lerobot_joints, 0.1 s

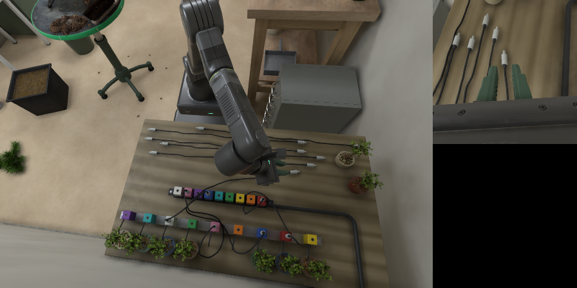R joints -26 37 56 45 79 97, 559 361 76, -17 69 -71, 97 23 0, 19. Torso joints 254. Base. Camera 785 221 740, -40 -11 -91, -11 99 -7
{"j1.pos": -25.7, "j2.pos": 36.7, "j3.pos": 56.3, "j4.pos": 44.8, "j5.pos": 79.3, "j6.pos": 96.6, "grip.pos": 18, "t1.pos": 254.2, "forward.pos": 0.0, "left.pos": 0.0, "turn_left.pos": 0.0}

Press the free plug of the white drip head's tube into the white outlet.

{"j1.pos": -28.8, "j2.pos": 38.3, "j3.pos": 59.3, "j4.pos": 45.4, "j5.pos": 72.8, "j6.pos": 96.3, "grip.pos": 18, "t1.pos": 254.2, "forward.pos": 0.0, "left.pos": -0.2, "turn_left.pos": 0.0}
